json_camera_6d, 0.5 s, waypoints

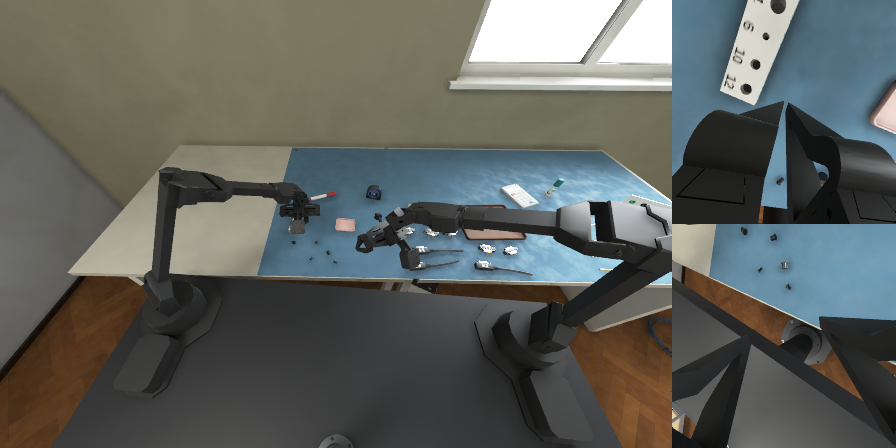R 93 66 682, -45 45 77, 77 -24 60, 66. L -133 -5 923, 1 50 86, 100 -3 0, 4. Camera 761, 0 -65 -76
{"right": {"position": [0.093, 0.066, 0.682], "rotation": [-0.455, -0.859, 0.236, 0.766, -0.242, 0.596], "gripper": 0.066}, "left": {"position": [-0.133, -0.005, 0.923], "rotation": [-0.025, -0.864, 0.503, 1.000, -0.029, 0.000], "gripper": 0.004}}

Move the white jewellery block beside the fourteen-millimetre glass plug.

{"right": {"position": [0.093, 0.065, 0.682], "rotation": [-0.453, -0.861, 0.232, 0.765, -0.242, 0.597], "gripper": 0.066}, "left": {"position": [-0.153, -0.024, 0.940], "rotation": [0.064, -0.884, 0.464, 0.997, 0.039, -0.064], "gripper": 0.060}}
